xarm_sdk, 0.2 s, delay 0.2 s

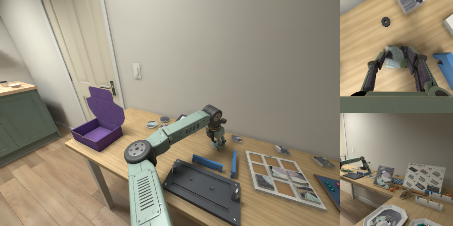R 864 53 29, 37 -20 -91, -50 -87 -1, 55. Base. Camera 237 42 527, 78 41 -47, 46 -89 0
arm.set_servo_cartesian([864.3, 52.7, 28.8, -179.4, -24.6, -30.0])
arm.set_gripper_position(391)
base.move(0.0, 0.0, 0.0)

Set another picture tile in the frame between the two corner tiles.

arm.set_servo_cartesian([863.9, 51.4, 55.2, -179.0, -24.8, -30.6])
arm.set_gripper_position(328)
base.move(0.0, -0.2, 0.0)
